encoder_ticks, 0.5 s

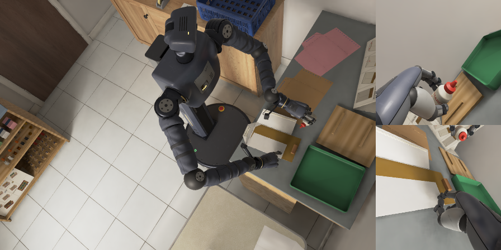R joints 75 39 -121 92 38 -10 41, 508 -114 805, 5 8 -100, 59 80 9, 0, tips 33 78 94, 29 110 121, 6 40 64, -10 38 59, -22 38 55. L joints 21 27 -47 109 -28 -60 46, 587 126 950, 60 20 -77, -80 24 -55, 33, tips 15 -21 125, 24 -68 125, 7 -68 125, -10 -43 56, -22 -41 51. Torso joints 771. Base. Camera 717 -478 2454, -40 18 -90, 81 53 -25
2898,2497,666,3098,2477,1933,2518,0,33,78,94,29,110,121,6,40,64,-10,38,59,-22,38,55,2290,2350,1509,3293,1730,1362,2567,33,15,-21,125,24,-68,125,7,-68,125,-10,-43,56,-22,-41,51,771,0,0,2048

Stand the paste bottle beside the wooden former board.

2904,2488,653,3094,2486,1925,2519,0,33,78,95,28,103,123,6,40,64,-10,38,59,-22,38,55,2228,2232,1656,3211,1676,1438,2885,18,16,-33,122,24,-64,125,6,-61,123,-10,-43,56,-22,-42,51,770,0,0,2048
